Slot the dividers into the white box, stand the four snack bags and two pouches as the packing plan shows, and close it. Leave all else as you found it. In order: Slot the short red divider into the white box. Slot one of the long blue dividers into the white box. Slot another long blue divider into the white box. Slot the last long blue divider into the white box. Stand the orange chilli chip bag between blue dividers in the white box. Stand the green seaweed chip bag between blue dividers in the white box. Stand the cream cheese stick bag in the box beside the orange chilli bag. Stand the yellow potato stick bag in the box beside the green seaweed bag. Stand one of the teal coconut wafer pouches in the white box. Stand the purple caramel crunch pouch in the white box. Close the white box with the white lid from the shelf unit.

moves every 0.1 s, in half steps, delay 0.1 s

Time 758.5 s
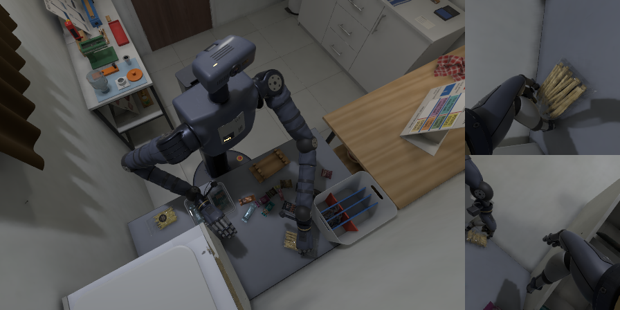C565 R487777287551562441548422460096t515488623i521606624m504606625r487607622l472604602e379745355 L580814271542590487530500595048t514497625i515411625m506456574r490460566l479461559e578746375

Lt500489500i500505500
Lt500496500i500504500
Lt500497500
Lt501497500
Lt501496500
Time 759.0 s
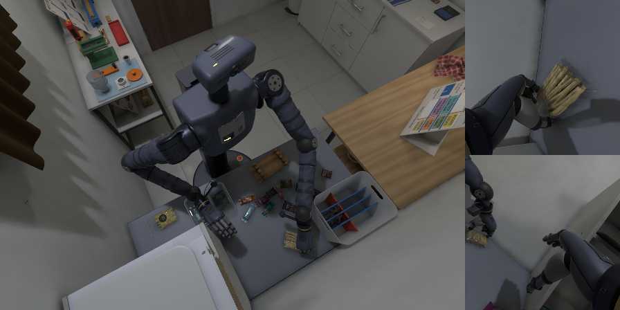C565 R487777287551562441548422460096t515488623i521606624m504606625r487607622l472604602e379745355 L580814271542590487530500595034t514488624i515421625m506456574r490460566l479461559e578746375

Lt501497500i501504500
Lt501491499i501510499m500500497r500500497l500500498
Lt502485498i502516497
Lt501485498i501515497m500500497r500500497l501500497
Lt501488498i501511498m500500497r500500497
Lt501492499m500500497r500500497l501499498
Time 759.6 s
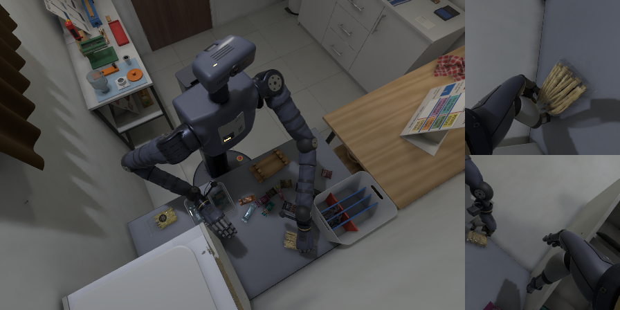C565 R487777287551562441548422460096t515488623i521606624m504606625r487607622l472604602e379745355 L580814271542590487530500595015t515475623i516435623m507456571r490460563l479461557e578746375

Lt500499501i500502501m500500497r500500497l500500498
Lm500500497r500500497l500500498
Lt500499500m500500497r500499497l500500498
Lt501497500i500504500l500499498
Lm500499498
Lt500496500m500499499r499498499
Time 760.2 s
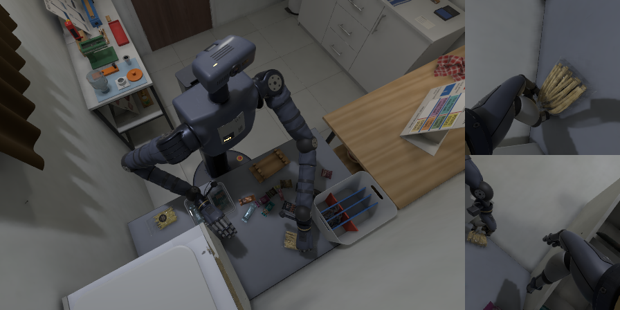C565 R487777287551562441548422460096t515488623i521606624m504606625r487607622l472604602e379745355 L580814271542590487530500595011t515473624i516436624m507456566r490459558l479460553e578746375

Lt500496499i500504499
L500500500t500495499i500505499
L500496500
L498490500
L498482502
